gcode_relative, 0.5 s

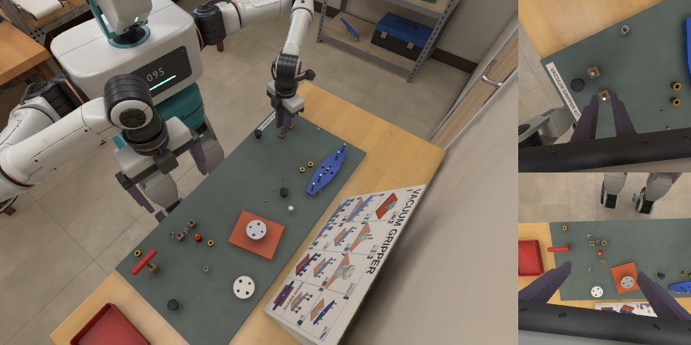R 419 -135 298, 0 0 -100, 0 100 0, 128. L 324 301 64, 0 0 -100, 100 -9 0, 24. Base. Camera 774 -196 863, -39 33 -86, 67 74 -2

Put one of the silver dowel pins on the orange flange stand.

T2 G91 G1 X-0.8 Y-0.7 Z-9.6
